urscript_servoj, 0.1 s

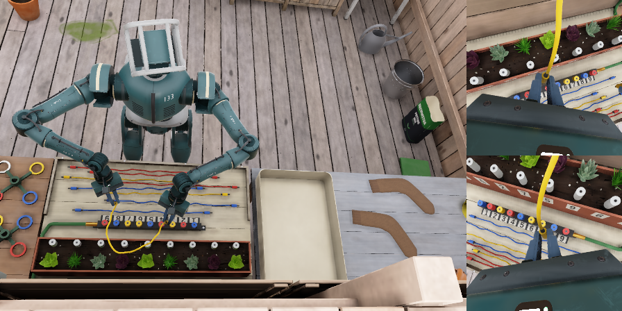R joints 95 51 -101 120 68 -59 45, 478 -141 224, 43 25 -87, 50 -87 0, 12. L joints 96 33 -94 95 78 -64 36, 569 79 272, 43 -24 -87, -49 -87 0, 12. Torso joints 458. Base. Camera 1037 92 1775, -45 15 -88, 3 99 16
servoj([1.6591, 0.8984, -1.7712, 2.0875, 1.1876, -1.0370, 0.7861]) # right
rq_move(227) # right
servoj([1.6730, 0.5804, -1.6428, 1.6548, 1.3607, -1.1207, 0.6323]) # left
rq_move(227) # left
set_torso([0.458])
set_base([0.000, 0.000, 0.0000])

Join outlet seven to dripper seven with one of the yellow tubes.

servoj([1.5710, 0.8530, -1.7755, 2.0702, 0.9663, -0.9481, 0.9267]) # right
rq_move(255) # right
servoj([1.6211, 0.4606, -1.6624, 1.5490, 1.2085, -0.9873, 0.7276]) # left
rq_move(255) # left
